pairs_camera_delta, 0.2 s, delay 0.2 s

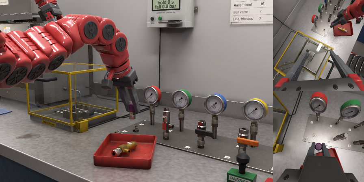R -12 54 928, 25 79 55, 85 9 -51, 22. L -241 -170 1024, 43 88 17, -7 22 -97, 80. Camera 332, 0 -98 -19

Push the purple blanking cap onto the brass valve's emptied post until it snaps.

R: position x=+11 y=+15 z=+68 rotation rx=+1.0 ry=-1.3 rz=-0.1 grip=-22 | L: position x=+1 y=+0 z=+0
